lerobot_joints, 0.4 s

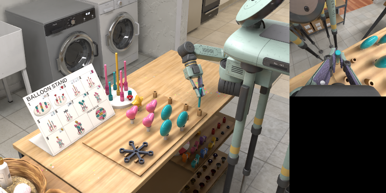R joints 78 80 -72 140 144 -102 -75, 375 25 144, -61 35 -71, 50 87 -1, 10. Torso joints 608. Base. Camera -307 1350 1068, 52 -66 -54, -79 -62 -1
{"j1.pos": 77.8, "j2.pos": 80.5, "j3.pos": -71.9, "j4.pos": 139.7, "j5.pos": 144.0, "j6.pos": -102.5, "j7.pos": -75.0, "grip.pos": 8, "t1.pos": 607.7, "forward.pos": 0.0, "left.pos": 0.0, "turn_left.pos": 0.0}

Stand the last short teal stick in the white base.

{"j1.pos": 69.7, "j2.pos": 88.2, "j3.pos": -68.8, "j4.pos": 125.4, "j5.pos": 141.9, "j6.pos": -97.6, "j7.pos": -69.2, "grip.pos": 0, "t1.pos": 608.3, "forward.pos": 0.1, "left.pos": 0.1, "turn_left.pos": 0.0}
